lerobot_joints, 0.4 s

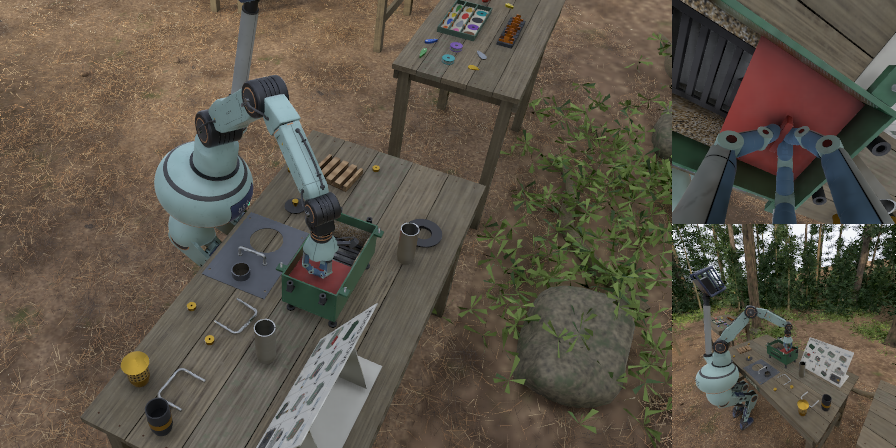R joints 32 30 82 8 60 54, 463 -288 157, -1 2 -100, 1 -100 -2, 2, tips 0 -13 146, 4 5 145, -6 5 144. Torso joints 167. Base. Camera 952 -1382 1575, -27 65 -71, 90 42 5
{"j1.pos": 31.9, "j2.pos": 30.0, "j3.pos": 82.1, "j4.pos": 7.6, "j5.pos": 59.6, "j6.pos": 53.9, "grip.pos": 1, "thumb_x.pos": 0.0, "thumb_y.pos": -12.9, "thumb_z.pos": 146.0, "index_x.pos": 4.1, "index_y.pos": 4.8, "index_z.pos": 145.2, "middle_x.pos": -5.7, "middle_y.pos": 4.9, "middle_z.pos": 143.9, "t1.pos": 167.0, "forward.pos": 0.0, "left.pos": 0.0, "turn_left.pos": 0.0}

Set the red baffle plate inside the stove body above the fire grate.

{"j1.pos": 31.9, "j2.pos": 30.0, "j3.pos": 82.1, "j4.pos": 7.7, "j5.pos": 59.5, "j6.pos": 53.9, "grip.pos": 6, "thumb_x.pos": 0.0, "thumb_y.pos": -17.8, "thumb_z.pos": 146.3, "index_x.pos": 8.3, "index_y.pos": 6.8, "index_z.pos": 145.7, "middle_x.pos": -9.7, "middle_y.pos": 7.2, "middle_z.pos": 144.5, "t1.pos": 167.1, "forward.pos": -0.1, "left.pos": -0.1, "turn_left.pos": 0.0}
